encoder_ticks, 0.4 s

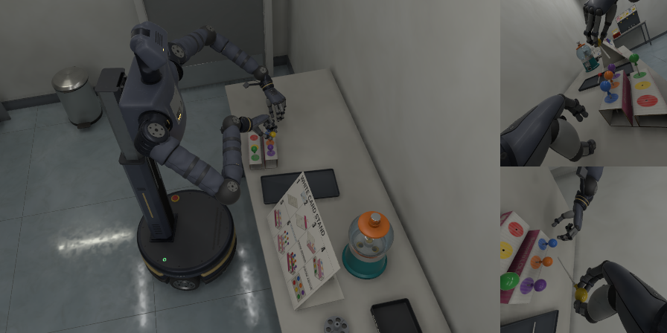R joints 59 25 -85 122 8 -71 19, 487 40 964, 66 -13 -74, 34 93 14, 20, tips 15 29 124, 24 64 125, 6 64 126, -10 42 56, -22 42 51. L joints 44 67 -76 88 -30 31 93, 500 272 833, 11 -38 -92, -58 72 -37, 42, tips 15 -18 124, 23 -76 125, 7 -75 125, -10 -40 66, -21 -39 59. Torso joints 727. Base. Camera 539 -1342 2453, -7 63 -78, 100 4 -6
2725,2330,1080,3436,2135,1244,2265,20,15,29,124,24,64,125,6,64,126,-10,42,56,-22,42,51,2551,2810,1181,3053,1711,2400,3107,42,15,-18,124,23,-76,125,7,-75,125,-10,-40,66,-21,-39,59,727,0,0,2048

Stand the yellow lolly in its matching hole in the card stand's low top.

2756,2300,990,3430,2084,1287,2171,5,16,43,120,23,58,123,6,56,123,-10,41,57,-21,42,51,2551,2810,1182,3052,1711,2400,3107,42,15,-18,124,23,-77,125,7,-75,125,-10,-40,66,-21,-39,59,727,0,0,2048
